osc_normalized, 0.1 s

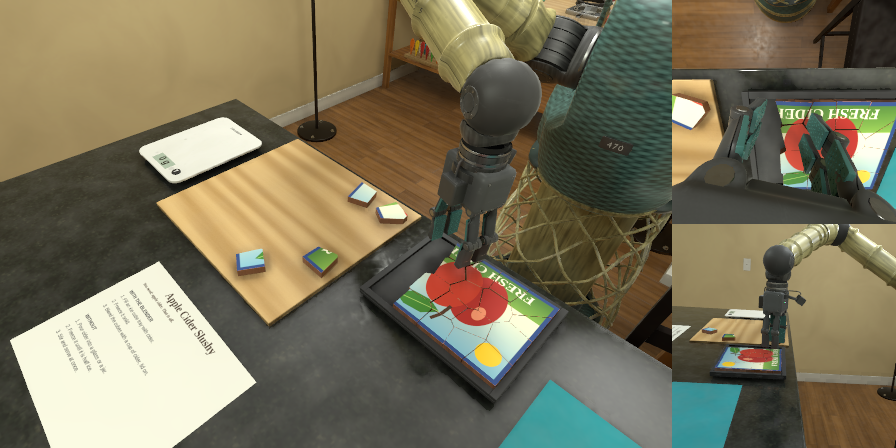R 714 -127 58, 1 0 -100, 44 90 0, 55. Camera 1183 5 505, -58 -46 -68, -62 78 0

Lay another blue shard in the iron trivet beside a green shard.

[0.103, -0.119, 0.017, -0.004, 0.004, 0.166, 0.03]
